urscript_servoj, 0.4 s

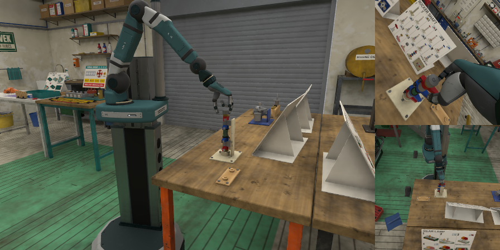R joints -89 18 121 5 0, 51 515 232, 0 0 -100, 1 100 0, 23, tips 15 22 124, 14 76 126, 7 43 74. Torso joints 686. Base. Camera 1188 610 471, -94 -22 -26, -22 97 -2
servoj([-1.5609, 0.3098, 2.1076, 0.0796, -0.0049])
rq_move(194)
set_thumb([0.015, 0.022, 0.124])
set_index([0.014, 0.076, 0.126])
set_middle([0.007, 0.043, 0.074])
set_torso([0.686])
set_base([0.000, 0.000, 0.0000])

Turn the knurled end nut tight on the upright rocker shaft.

servoj([-1.5741, 0.3719, 2.0144, 0.1124, -0.0002])
rq_move(232)
set_index([0.015, 0.071, 0.125])
set_base([0.000, 0.000, -0.0001])
